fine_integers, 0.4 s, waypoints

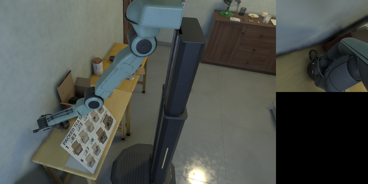R 601 -24 768, -25 -12 -96, 26 -96 5, 1, tips 20 45 148, 31 64 149, 8 64 149, -13 49 74. Base. Camera 64 755 1881, 2 -73 -68, -100 -6 4
60088,-2427,76758,30006,3887,-4090,52,2000,4451,14784,3082,6381,14910,833,6444,14935,-1344,4877,7385,0,0,0

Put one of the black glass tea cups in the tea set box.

60113,-2317,78611,30011,3891,-4085,3,2147,6057,14176,2883,5684,14708,719,5536,14517,-1345,5020,6943,10,1,-3
